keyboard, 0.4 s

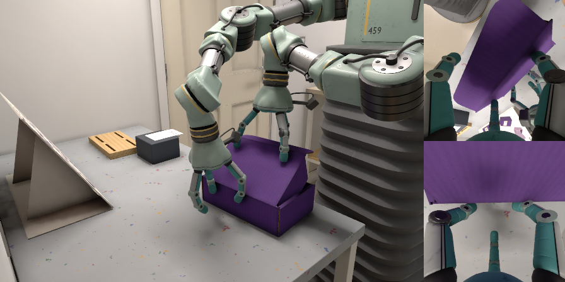R 2 358 632, 15 99 5, 26 1 -97, 72, tips 0 -44 147, 40 20 147, -38 22 147. L 131 273 726, -9 99 -9, 27 -6 -96, 137, tips 0 78 147, 63 -37 149, -68 -39 147. Base. Camera 416, -1 33 94, 100 3 0

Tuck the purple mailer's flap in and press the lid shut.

R> d1 r1 w1 index -2 2 0 L> a2 r4 s2 i2 l2 x15 thumb 0 -14 -1 index -10 5 -1 middle 10 5 -1
